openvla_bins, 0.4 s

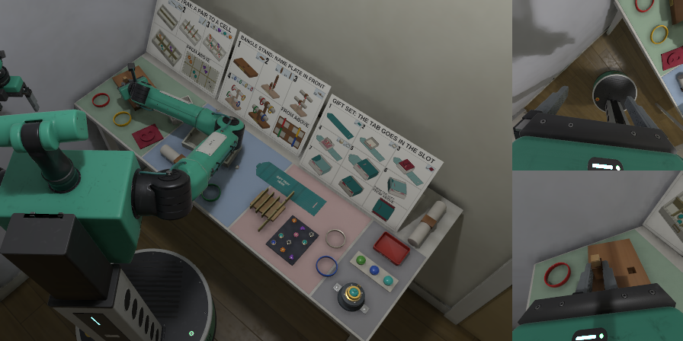R -515 -348 1870, -49 -33 80, 82 -49 30, 19. L -769 -205 1509, 1 54 84, 100 1 -2, 110. Base. Camera 1456, -1 -53 -85

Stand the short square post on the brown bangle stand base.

128 129 130 128 128 128 0 128 128 128 128 128 128 255 128 128 128
